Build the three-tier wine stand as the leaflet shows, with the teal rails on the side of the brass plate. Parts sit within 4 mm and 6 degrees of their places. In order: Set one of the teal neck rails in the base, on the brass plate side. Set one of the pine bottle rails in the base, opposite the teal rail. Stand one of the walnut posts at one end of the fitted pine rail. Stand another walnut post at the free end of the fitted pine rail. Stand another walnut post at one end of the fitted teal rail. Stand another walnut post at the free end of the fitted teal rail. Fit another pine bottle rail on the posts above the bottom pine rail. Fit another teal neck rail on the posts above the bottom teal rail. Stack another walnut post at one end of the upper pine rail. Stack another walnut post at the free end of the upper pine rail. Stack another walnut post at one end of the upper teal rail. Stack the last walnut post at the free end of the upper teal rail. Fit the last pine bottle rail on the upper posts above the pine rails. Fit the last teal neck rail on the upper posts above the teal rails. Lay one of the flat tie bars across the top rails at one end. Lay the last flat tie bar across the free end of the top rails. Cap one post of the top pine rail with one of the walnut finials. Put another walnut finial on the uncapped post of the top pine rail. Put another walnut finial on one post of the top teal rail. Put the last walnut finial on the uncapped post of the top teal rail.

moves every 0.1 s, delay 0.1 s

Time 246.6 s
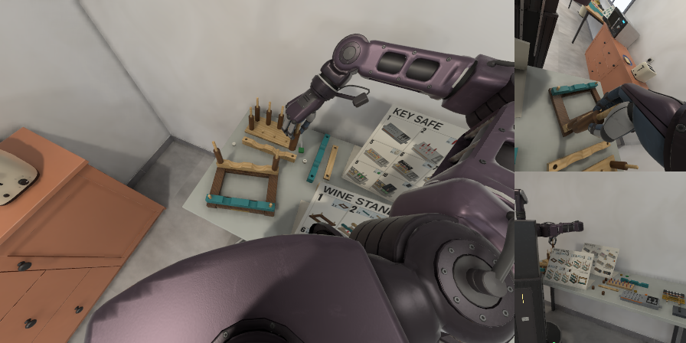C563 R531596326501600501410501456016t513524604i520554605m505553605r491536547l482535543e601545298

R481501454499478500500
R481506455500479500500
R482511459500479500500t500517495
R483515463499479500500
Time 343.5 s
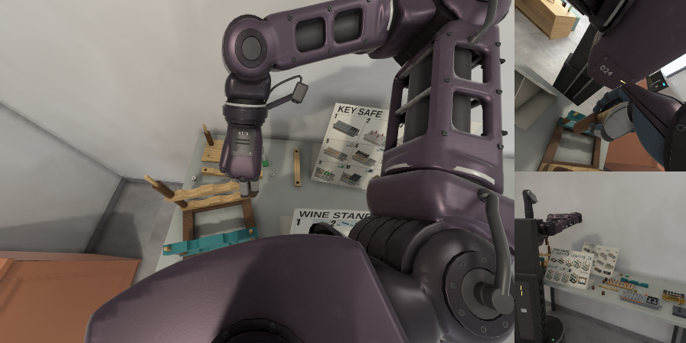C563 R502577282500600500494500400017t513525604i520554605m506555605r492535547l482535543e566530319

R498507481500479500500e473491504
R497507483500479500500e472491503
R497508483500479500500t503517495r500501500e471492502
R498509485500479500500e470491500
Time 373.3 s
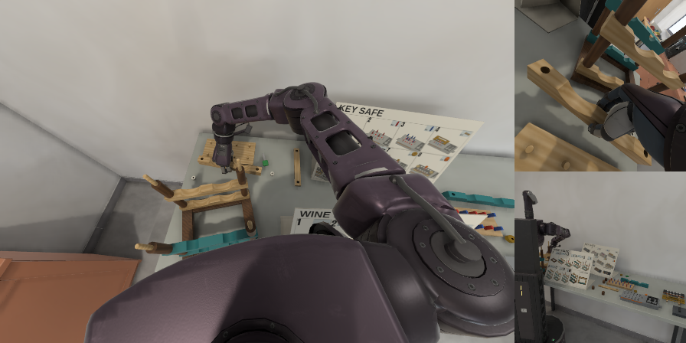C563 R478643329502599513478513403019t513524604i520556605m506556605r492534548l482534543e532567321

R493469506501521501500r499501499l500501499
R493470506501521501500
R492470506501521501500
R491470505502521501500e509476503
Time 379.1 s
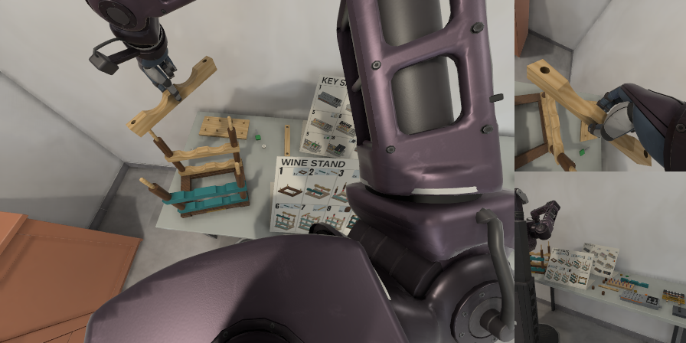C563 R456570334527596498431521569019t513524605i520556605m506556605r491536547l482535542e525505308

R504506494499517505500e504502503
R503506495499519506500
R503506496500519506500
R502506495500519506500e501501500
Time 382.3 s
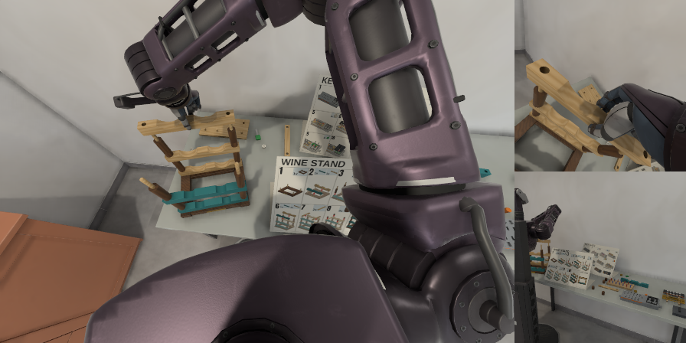C563 R458589331501599490480510597019t513524605i521556604m505556604r491536547l482535542e525513313

R499512498
R499512498
R500513498
R500512499
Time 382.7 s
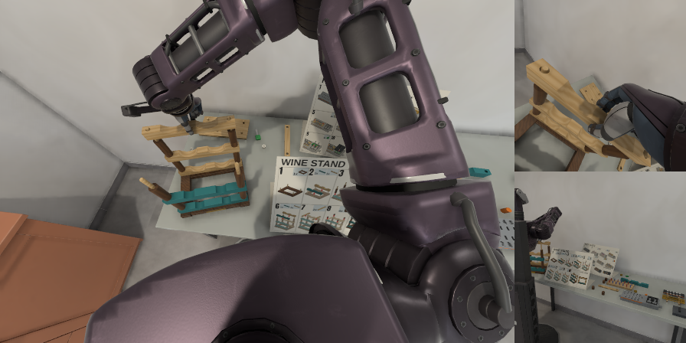C563 R458594330501599490480510597019t513524605i521556604m505556604r491536547l482535542e524517315

R500509499
R500506499t501512496i499495499m499494498
Rt500504499i500498500m500498500
Rt500499500i500501500m500501500
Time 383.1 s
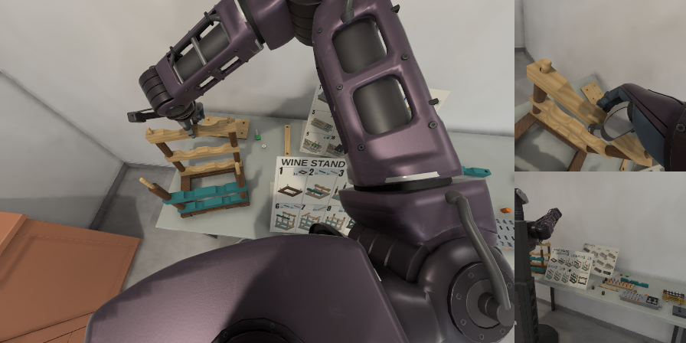C563 R458597330501599490480510597020t513523604i520556605m505556605r491536547l482535542e523520316

Rt500497500i500503500m500503500
Rt500495500i500505500m500505500
Rt500491500i500509500m500508500r500499504l500499503
Rt500493500i500505500m500505500r500499503
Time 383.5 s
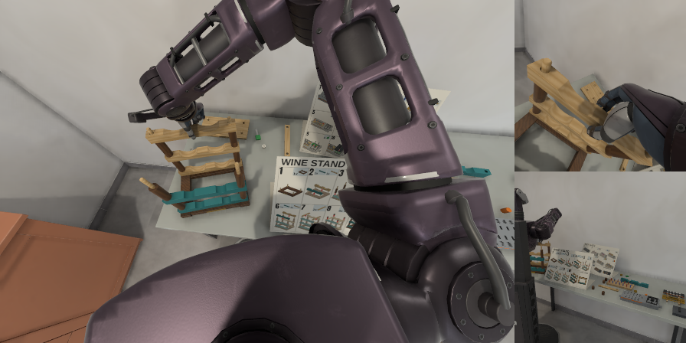C563 R458597330501599490480510597028t513519605i521560605m505560605r491536547l482535543e523520316

Rt500496500r500498506l501498505
Ri499500500r500500503l500499502
Rr500500503l501498503
Rt500501500r500500502l501499502
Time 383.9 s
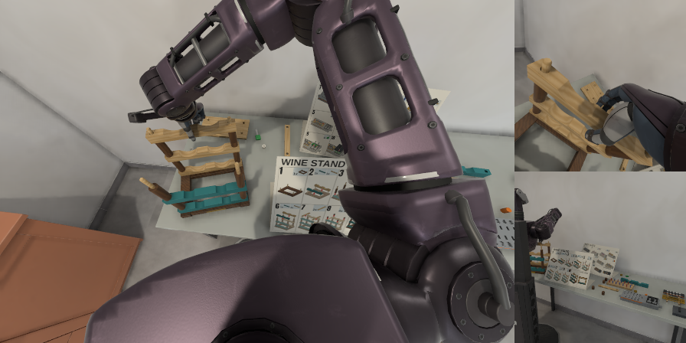C563 R458597330501599490480510597038t513513605i520564605m505564605r491535553l482533547e523520316

Rt500501500
Rr500500501l500500501
Rr500500501
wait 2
R499492499
R500484500
R502475505501499500500
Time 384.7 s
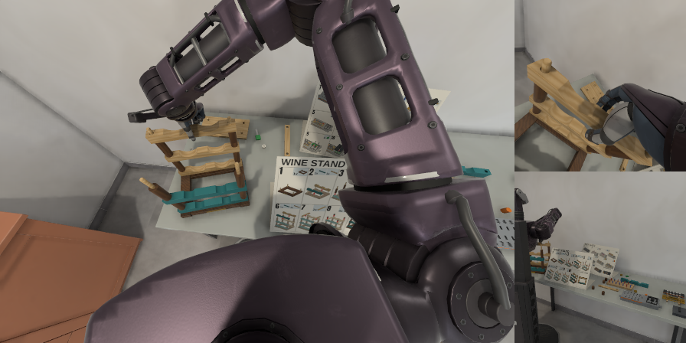C563 R458597330501599490480510597037t513514605i520564605m505564605r491534555l482532550e524520316

R504470510501498500500
R507470516502497500500
R509474520503497500500e516488497
R508481519504497500500
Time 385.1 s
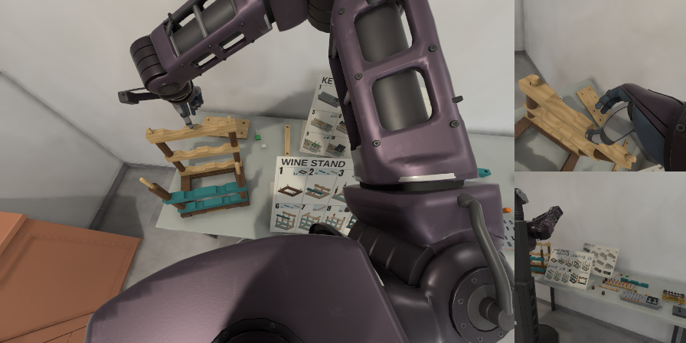C563 R460586334501600491478509597037t513514605i520564605m505564605r491534555l482532550e528515315

R506488515503497500500
R503494508
hold
R500499499
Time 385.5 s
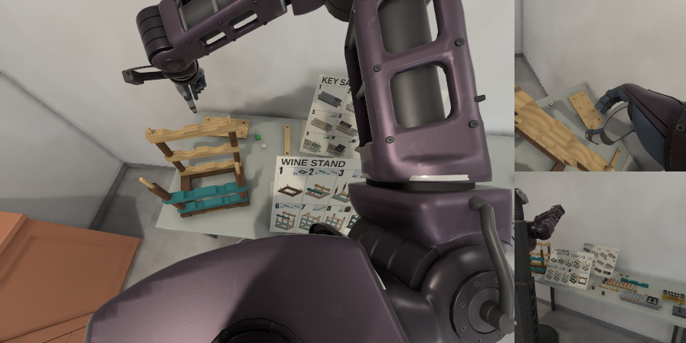C563 R462581341501600495474505597037t513514605i520564605m505564605r491534555l482532550e532513315

hold
hold
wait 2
B500496496
B501488488
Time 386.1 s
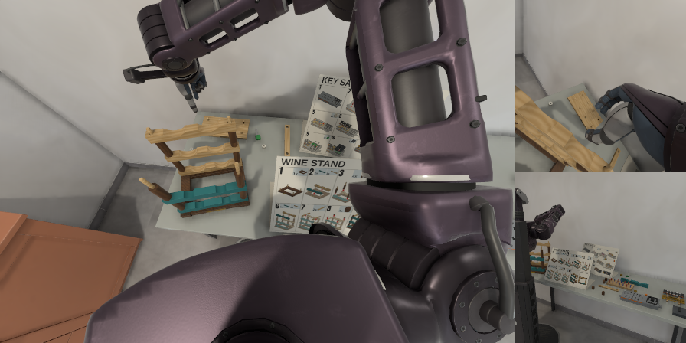C563 R463581341501600495474505597037t513514605i520564605m505564605r491534555l482532550e533513315

R501500499 B502478479
R504500500500500501500 B503470470
B503462463
B503455455
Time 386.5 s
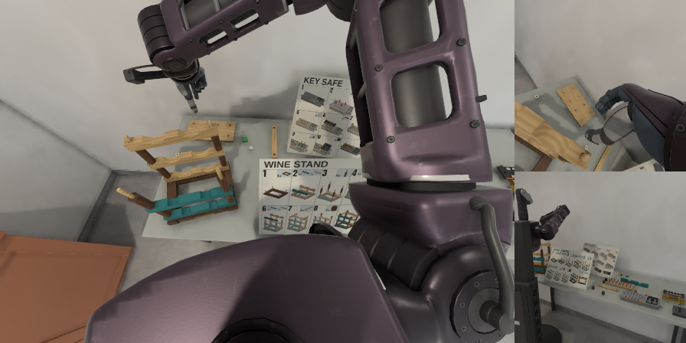C563 R463581341501600495474505597037t513514605i520564605m505564605r491534555l482532550e530513315

B503448449
B503443444
B503439440
B503436437
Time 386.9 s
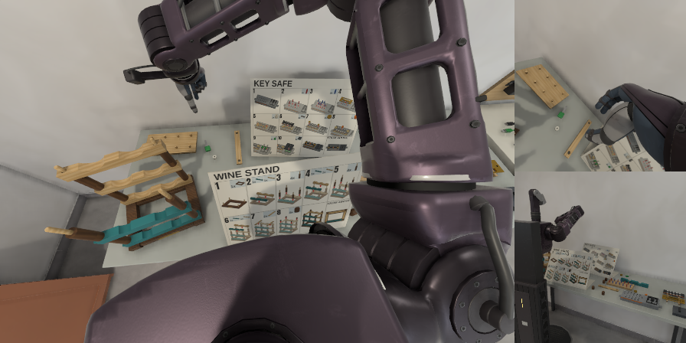C563 R463581341501600495474505597037t513514605i520564605m505564605r491534555l482532550e528513314

B503434434
B503432433
B502434434
B502435436
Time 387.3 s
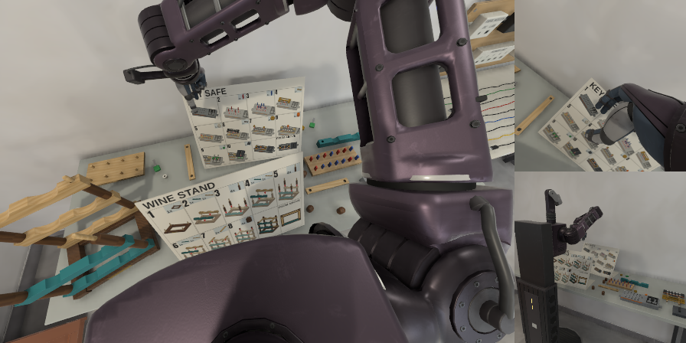C563 R463581341500600495474505597037t513514605i520564605m505564605r491534555l482532550e527513314

B503439440
B503442443
B503449450
B503455455
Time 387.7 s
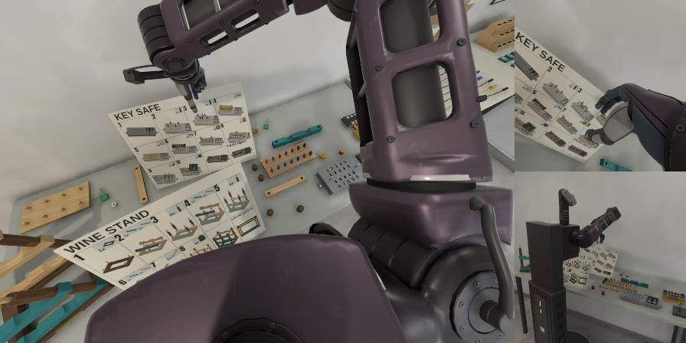C563 R462581341500600495474505597037t513514605i520564605m505564605r491534555l482532550e528513314

B503463463
B502470470
B502479479
B501488488
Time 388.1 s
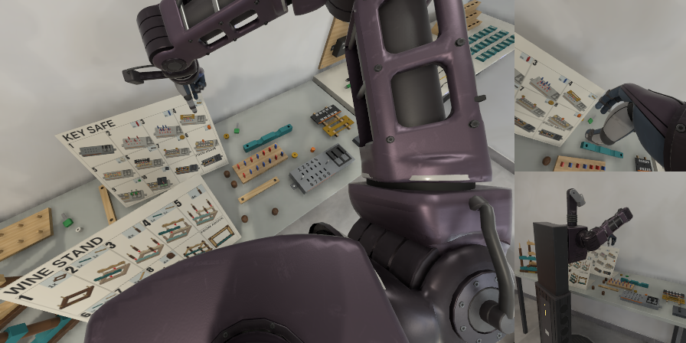C563 R462581341500600495474505597037t513514605i520564605m505564605r491534555l482532550e530513314

hold
hold
hold
hold
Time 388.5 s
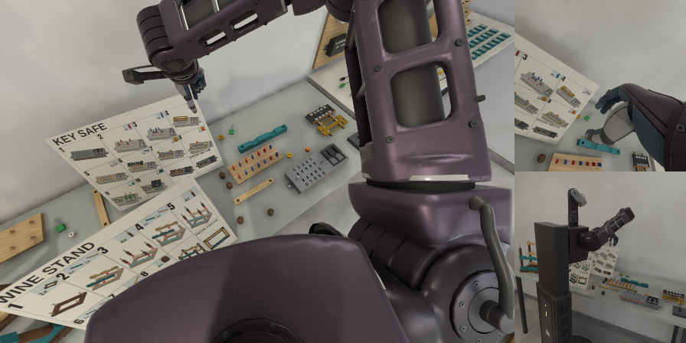C563 R462581341501600495474505597037t513514605i520564605m505564605r491534555l482532550e533513315

hold
R507507503500499500500
R513515507500498500500
R522525513500496500500
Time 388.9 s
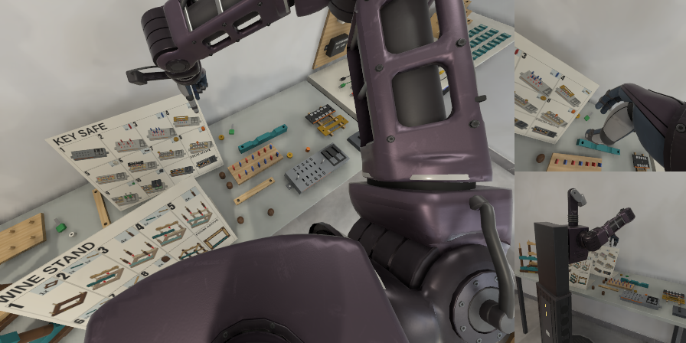C563 R464582342501600495474505596037t513514605i520564605m505564605r491534555l482532550e533513315

R528532516501495500500
R534537519501495500500
R537540521501494500500e531523509
R539541522501494500500e536529508
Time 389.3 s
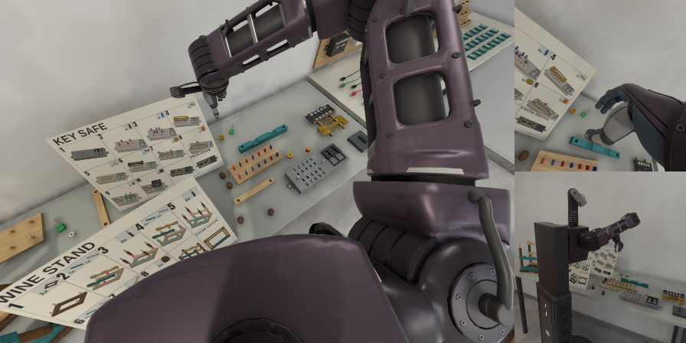C563 R475595348501600496468504595037t513514605i520564605m505564605r491534555l482532550e542520319

R539541522502494500500e537536507
R538542522502494501500e536540505
R537543522502494501500e536540501
R536545521502494500500e530539499
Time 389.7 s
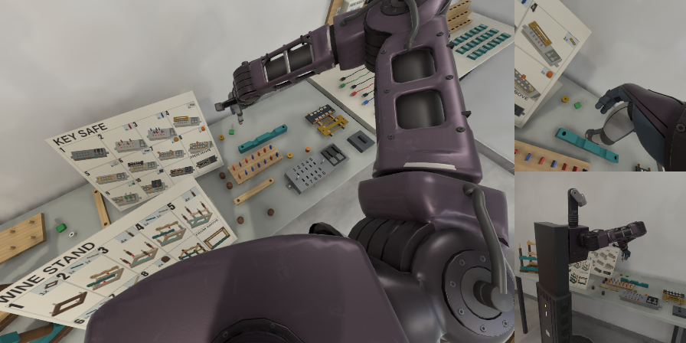C563 R490611357500600497460503591037t513514605i520564605m505564605r491534555l482532550e556533322

R535546520502494500500e527542497
R534546519501494500500
R533547518501494500500
R527543515501495500500
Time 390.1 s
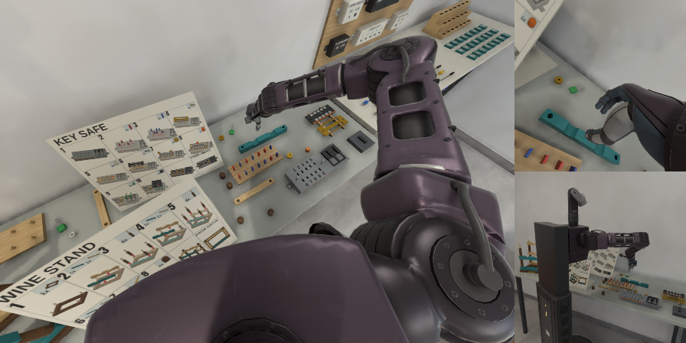C563 R503629366500600499452501588037t513514605i520564605m505564605r491534555l482532550e566548321

R521539511501496501500
R512530507501497501500
R506524503
R501515501
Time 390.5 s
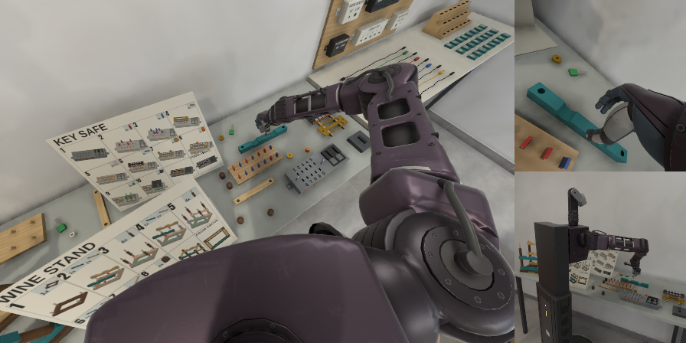C563 R511644370500600499448500585037t513514605i520564605m505564605r491534555l482532550e567558320

R500508499
R499503499
hold
hold
